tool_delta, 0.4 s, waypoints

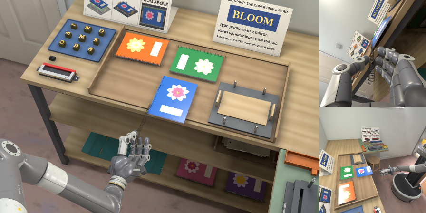R -99 1284 788, 31 0 95, 43 89 -15, 16, tips 0 -22 176, 30 20 178, 0 18 178, -30 19 178. Base. Camera 1303, -1 81 59, 100 1 0

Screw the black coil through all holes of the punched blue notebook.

R500500501501500556490t500503499i500494500m500496499r500492500 B500500500
